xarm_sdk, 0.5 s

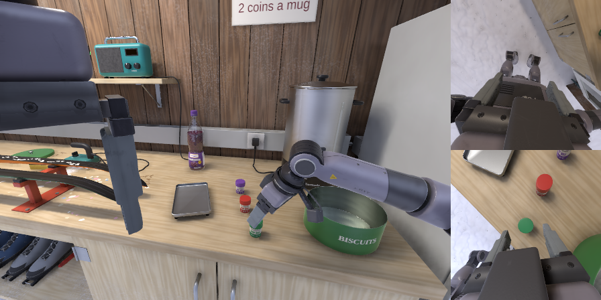R 434 -371 80, 42 8 -90, 17 -99 0, 70. L 279 -7 324, 0 0 -100, 0 -100 0, 94. Camera 136 -52 418, 78 -52 -34, -56 -83 0
right.set_servo_cartesian([434.0, -371.1, 79.8, -179.7, -25.6, 9.8])
right.set_gripper_position(633)
left.set_servo_cartesian([279.1, -7.4, 324.0, 179.9, 0.0, 0.1])
left.set_gripper_position(850)

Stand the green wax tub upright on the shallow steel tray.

right.set_servo_cartesian([455.5, -369.9, 33.6, -179.6, -25.7, 9.7])
right.set_gripper_position(506)
left.set_servo_cartesian([279.2, -7.3, 324.0, 179.9, 0.0, 0.1])
